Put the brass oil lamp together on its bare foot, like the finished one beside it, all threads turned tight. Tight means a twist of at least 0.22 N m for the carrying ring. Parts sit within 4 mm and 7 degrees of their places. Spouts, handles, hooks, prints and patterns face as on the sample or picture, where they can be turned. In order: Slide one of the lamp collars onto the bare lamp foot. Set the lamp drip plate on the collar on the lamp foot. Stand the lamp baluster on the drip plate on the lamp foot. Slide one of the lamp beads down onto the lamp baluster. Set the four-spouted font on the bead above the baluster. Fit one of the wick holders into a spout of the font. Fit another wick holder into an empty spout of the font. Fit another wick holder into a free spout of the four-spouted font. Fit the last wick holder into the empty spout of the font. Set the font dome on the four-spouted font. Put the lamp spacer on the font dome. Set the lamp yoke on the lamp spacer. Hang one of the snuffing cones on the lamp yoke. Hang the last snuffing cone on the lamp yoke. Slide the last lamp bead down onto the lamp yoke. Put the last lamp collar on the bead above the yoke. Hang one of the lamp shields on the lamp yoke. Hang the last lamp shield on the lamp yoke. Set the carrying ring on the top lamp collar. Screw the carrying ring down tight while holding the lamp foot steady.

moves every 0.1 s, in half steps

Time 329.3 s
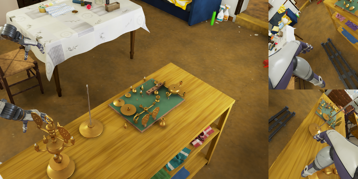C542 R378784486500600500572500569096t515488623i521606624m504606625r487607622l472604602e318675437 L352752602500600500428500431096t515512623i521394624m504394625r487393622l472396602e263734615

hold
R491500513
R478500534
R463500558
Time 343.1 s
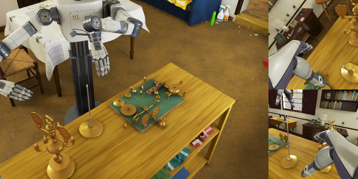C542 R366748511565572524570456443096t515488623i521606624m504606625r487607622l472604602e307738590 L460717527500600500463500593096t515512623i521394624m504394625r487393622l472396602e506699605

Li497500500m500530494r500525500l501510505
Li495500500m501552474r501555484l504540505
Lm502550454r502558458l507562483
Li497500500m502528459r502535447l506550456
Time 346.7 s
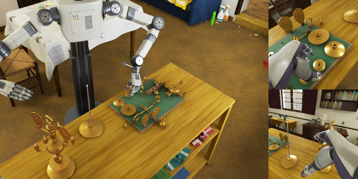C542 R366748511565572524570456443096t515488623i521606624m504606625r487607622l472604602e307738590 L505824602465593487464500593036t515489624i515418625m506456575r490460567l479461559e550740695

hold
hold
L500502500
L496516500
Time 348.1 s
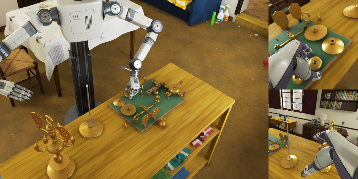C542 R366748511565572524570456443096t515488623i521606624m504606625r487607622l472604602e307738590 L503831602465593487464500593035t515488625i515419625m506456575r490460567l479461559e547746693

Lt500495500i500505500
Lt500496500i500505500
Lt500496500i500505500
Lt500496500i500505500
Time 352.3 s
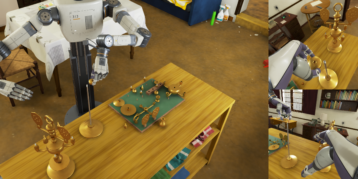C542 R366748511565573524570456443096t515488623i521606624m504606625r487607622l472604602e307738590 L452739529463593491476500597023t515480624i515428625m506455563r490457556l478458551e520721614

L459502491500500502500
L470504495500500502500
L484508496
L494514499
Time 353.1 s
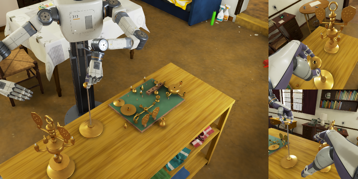C542 R366748511565572524570456443096t515488623i521606624m504606625r487607622l472604602e307738590 L445745527462592490476500597023t515480624i515428625m506455563r490457556l478458551e516724612

L500574502
L502594502
L502600500
L502602500
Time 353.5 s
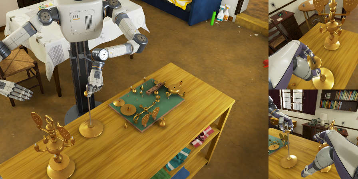C542 R366748511565572524570456443096t515488623i521606624m504606625r487607622l472604602e307738590 L446762527462592490477500597023t515480624i515428625m506455563r490457556l478458551e516733615

L500600500e494546515
L500600502e492544515
L500600500e488544515
L500600500e484546516
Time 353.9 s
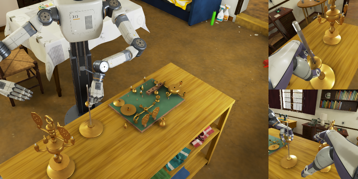C542 R366748511565572524570456443096t515488623i521606624m504606625r487607622l472604602e307738590 L445783527462592490476500597023t515480624i515428625m506455563r490457556l478458551e514742618

L500602500e482544516
L500600502e480542514
L500602502e476542513
L500600500e472540513
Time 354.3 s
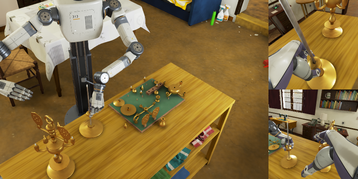C542 R366748511565572524570456443096t515488623i521606624m504606625r487607622l472604602e307738590 L445803527462592490477500597023t515480624i515428625m506455563r490457556l478458551e510751621

L500598500e469538511
L500584500e471532509
L502566502e477524506
L500544502
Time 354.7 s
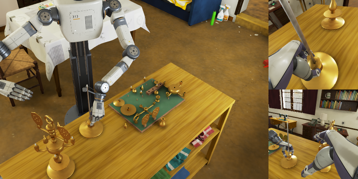C542 R366748511565573524570456443096t515488623i521606624m504606625r487607622l472604602e307738590 L446819527462592490477500597023t515480624i515428625m506455563r490457556l478458551e504757622

L500526500
L500512500
hold
hold
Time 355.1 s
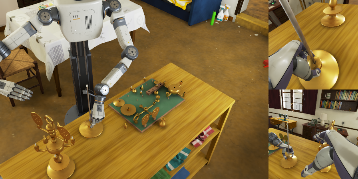C542 R366748511565572524570456443096t515488623i521606624m504606625r487607622l472604602e307738590 L445824527462592490476501597023t515480624i515428625m506455563r490457556l478458551e503759623

Lt500486498
hold
Lt500493499i501507499
Lt500500499i500501500
L500498500t500502500i500498500
Lt500504500i500496500
Lt500506500i500494500m500501503r500501502l500501501
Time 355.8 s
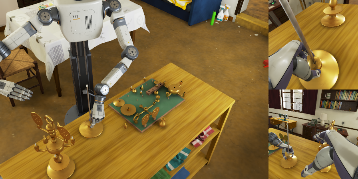C542 R366748511565572524570456443096t515488623i521606624m504606625r487607622l472604602e307738590 L445824527462592490476501597027t515482624i515425625m506455563r490457556l478458551e503759623

L500500500i500494500m500500506r501503503l500501503
Li500497500m500500506r500502506
L504498500i500499500m500500506r500501504l501501505
L518486504m500501505
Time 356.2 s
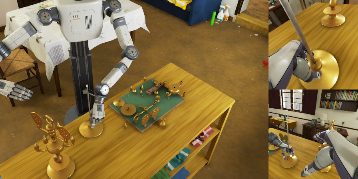C542 R366748511565572524570456443096t515488623i521606624m504606625r487607622l472604602e307738590 L446824527462592490476501597034t515487624i515420625m506456570r490460561l478460555e503759623

L539472510m500501504r500500502l500500503
L568464524500496500500r500500502l500500502
L586466542500492500500m500500501r500500502e582486545
L594476557502486500500r500500502e586492562
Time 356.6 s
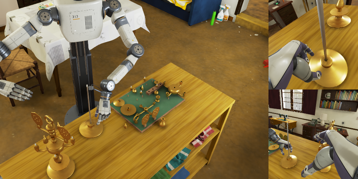C542 R366748511565572524570456443096t515488623i521606624m504606625r487607622l472604602e307738590 L457818532463592489474501596034t515487624i515420625m506457574r490460564l478460558e515757628

L595488567502482500500r500500502l501500501e579498571
L595494571502480500500r500500502e572500578
L595494571500480500500l500501501e568496580
L595494571500480500500e561492581
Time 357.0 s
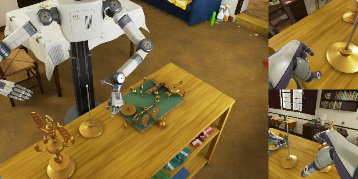C542 R366748511565572524570456443096t515488623i521606624m504606625r487607622l472604602e307738590 L476816545464592485461501592034t515487624i515420625m506457574r490460566l479460559e530756644

L595498571502480498500e557488583
L595494569502480498500e552482580
L593498571502480500500e548478580
L589504566500480500500e540478579
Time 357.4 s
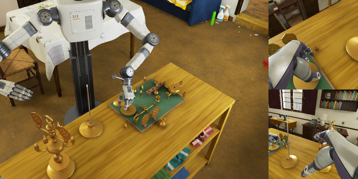C542 R366748511565572524570456443096t515488623i521606624m504606625r487607622l472604602e307738590 L495815559468593480449500586034t515487624i515420625m506457574r490460566l478461560e540753660

L580514559500482500500
L548528538502488498500
L519536514
L498528498500498500500
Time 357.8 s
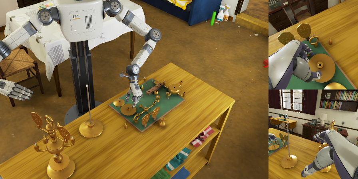C542 R366748511565573524570456443096t515488623i521606624m504606625r487607622l472604602e307738590 L506819567470593478441500581034t515487624i515420625m506457574r490460566l478461560e543752669

hold
hold
hold
hold
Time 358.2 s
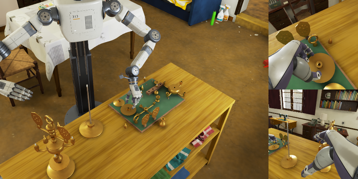C542 R366748511565572524570456443096t515488623i521606624m504606625r487607622l472604602e307738590 L506821567470593478441500581034t515487624i515420625m506457574r490460566l478461560e542753669

hold
L498508498t500495500i500505500
L494516497
L492522497t500495500i500505500
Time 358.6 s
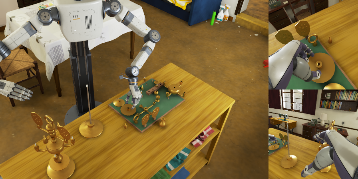C542 R366748511565572524570456443096t515488623i521606624m504606625r487607622l472604602e307738590 L506822567470593478441500581029t515484624i515423625m506457574r490460566l478461560e542754669

L492524497t500496500i500504500
L492524495
L492522495t500499500
L496514496t501495499i501506499m500500499r500500499l501500499
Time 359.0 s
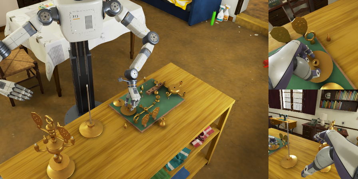C542 R366748511565572524570456443096t515488623i521606624m504606625r487607622l472604602e307738590 L504826566470593478441500581023t515480624i515427625m506457574r490460566l478461560e540757668

L498506498t500499500i500502500m500499500r500500499l501500500
Lt500494499i500507499m500500499r500500499l500500499
Lt500499500i500501500m500500501r500500501l500500501
Lt500501501i500497501
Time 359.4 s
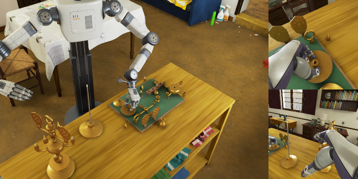C542 R366748511565572524570456443096t515488623i521606624m504606625r487607622l472604602e307738590 L504828566470593478441500581016t515476623i516432625m506457573r490460565l479461559e539757667

Lt500498501i500502501
hold
Lt500495500i500506500
Lt500495500i500506500
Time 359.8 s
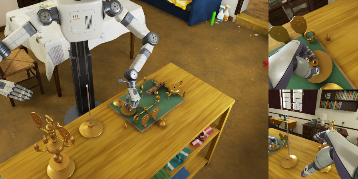C542 R366748511565572524570456443096t515488623i521606624m504606625r487607622l472604602e307738590 L504828566470593478441500581013t515474624i516434626m506457574r490460566l479461560e539757667

Lt500496500i500506500
Lt500499500i500502499
Lt500495499i500507498m500500499r500500499l500500499
Lt501489497i502512496m500500497r500500497l501500497
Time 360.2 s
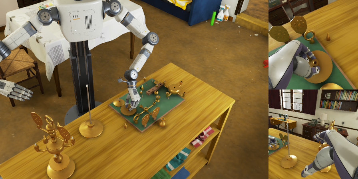C542 R366748511565572524570456443096t515488623i521606624m504606625r487607622l472604602e307738590 L504828566470593478441500581010t515472625i515437626m506457574r490460566l479461560e539757667

Lt501484495i502516495
Lm500500497r500500497l501500497
L500490500t501484495i502516495m500500497r500500497l501500497
L500474500m500500497r500500497
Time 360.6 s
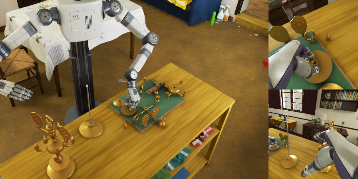C542 R366748511565572524570456443096t515488623i521606624m504606625r487607622l472604602e307738590 L504827566470593478441500581008t515470624i515438625m506456570r490460562l479461556e539757667

L498446498t501485496m500500497r500500497l500500498e520472498
L494420495500502500500m500500497r500500497l500500498
L485400490500504500500
L470394481500508500500m500500497r500499498l500499498
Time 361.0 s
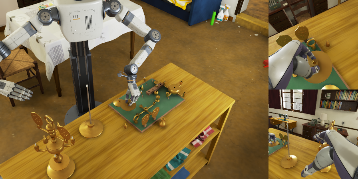C542 R366748511565572524570456443096t515488623i521606624m504606625r487607622l472604602e307738590 L503813565470593478442500581009t515471624i515438626m506456567r490460559l479461553e543751667

L457394471500512500500
L451396466500514500500e505466452
L450396464502516500500m500499498r499499499l500499499e502464446
L448396464500516500500e498462441
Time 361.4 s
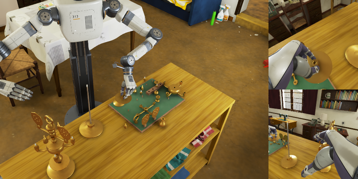C542 R366748511565572524570456443096t515488623i521606624m504606625r487607622l472604602e307738590 L493792559468593481449500586009t515471624i515438626m506456564r490459557l479460552e544745658

L447398466500514500500
L447396466500514500500r500499499l500499499
L448396464500514500500
L450398464500516500500
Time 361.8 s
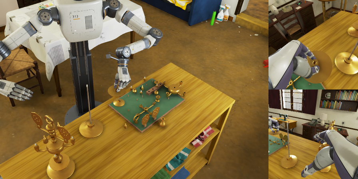C542 R366748511565573524570456443096t515488623i521606624m504606625r487607622l472604602e307738590 L483772552466593484458500591009t515471624i515438626m507455563r490458556l478458551e542738646

L450398464500514502500
L449396466500514502500e475452435
L447396466500514500500e473446435
L446398464500514500500e467442434
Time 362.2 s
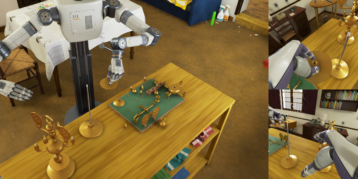C542 R366748511565573524570456443096t515488623i521606624m504606625r487607622l472604602e307738590 L473751545465593488467500594009t515471624i515438626m507455563r490458556l478458551e538729633

L440408459500514500500
L429418452500512500500
L419444447500508500500
L412472442500506500500
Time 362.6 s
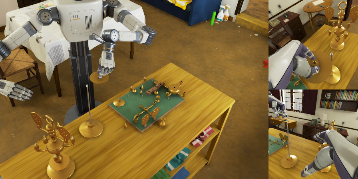C542 R366748511565573524570456443096t515488623i521606624m504606625r487607622l472604602e307738590 L459735536464593491475500597009t515471624i515438626m507455563r490458556l478458551e527720619

L419496447
L438506459
L462506476
L485504490
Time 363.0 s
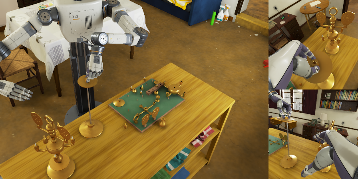C542 R366748511565572524570456443096t515488623i521606624m504606625r487607622l472604602e307738590 L446735527464593492477499597009t515471624i515438626m507455563r490458556l478458551e515718610

hold
hold
hold
L498506500498500500500
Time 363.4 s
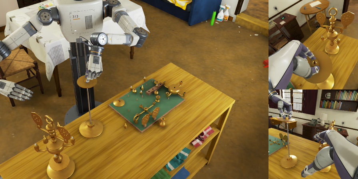C542 R366748511565573524570456443096t515488623i521606624m504606625r487607622l472604602e307738590 L446736527464593491476500597009t515471624i515438626m507455563r490458556l478458551e515718610

L498510500496500500500
L498514500
L500516500e504502502
L500520500
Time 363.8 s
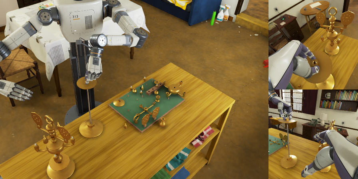C542 R366748511565572524570456443096t515488623i521606624m504606625r487607622l472604602e307738590 L445738527464593490476501597009t515471624i515438626m507455563r490458556l478458551e515720610

L500524500
L500544500t503484495r500499500
L500566500
L502586500
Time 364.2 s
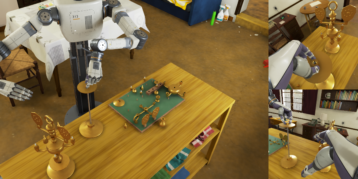C542 R366748511565572524570456443096t515488623i521606624m504606625r487607622l472604602e307738590 L445747527464593490476501597009t515471624i515438626m507455563r490457556l478458551e515724612

L500594500
L500598500e500548516
L500600500e498546516
L500600500e496546516
